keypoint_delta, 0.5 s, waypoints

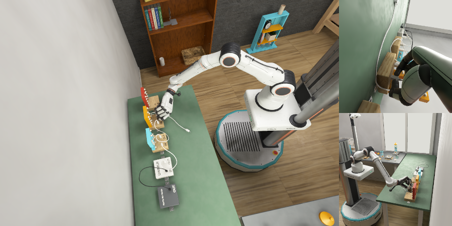R -222 987 562, -83 48 -28, 27 -9 -96, 1, tips 23 50 154, 26 81 157, 9 65 88, -14 62 79, -32 60 72. Base. Camera 1818, -10 86 50, 99 12 0

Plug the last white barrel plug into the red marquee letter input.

R504499501498500511504498490t501492500i499510499m500497511r500498507l502497506 B500500500
